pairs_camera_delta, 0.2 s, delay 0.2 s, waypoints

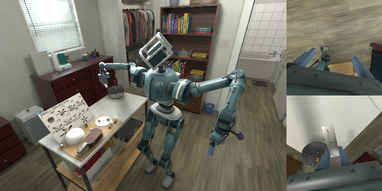R -411 -122 1623, 4 87 50, -92 23 -33, 26. L 407 289 831, 3 87 49, -79 32 -53, 110. Base. Camera 906, -4 -87 -49

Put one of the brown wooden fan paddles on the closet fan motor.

R: position x=+0 y=-63 z=+91 rotation rx=-0.1 ry=-5.6 rz=-3.5 grip=-26 | L: position x=+1 y=+0 z=+1 rotation rx=+0.0 ry=+0.3 rz=+0.3
